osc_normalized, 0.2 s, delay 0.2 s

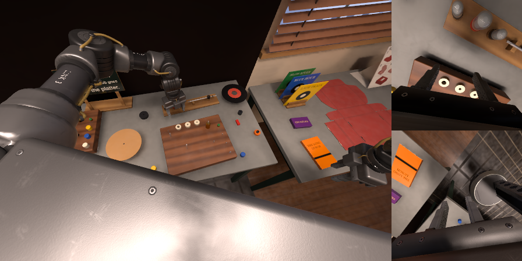R 347 -429 252, 0 0 -100, -99 17 0, 39. L 553 241 112, -1 0 -100, 69 -72 -1, 75. Base. Camera 114 17 753, 47 12 -87, 25 -97 0

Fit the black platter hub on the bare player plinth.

[0.000, 0.000, 0.000, 0.000, 0.000, 0.000, 0.29, -0.012, 0.327, -0.081, -0.002, -0.001, 0.097, -0.36, 0.000, 0.000, 0.000]
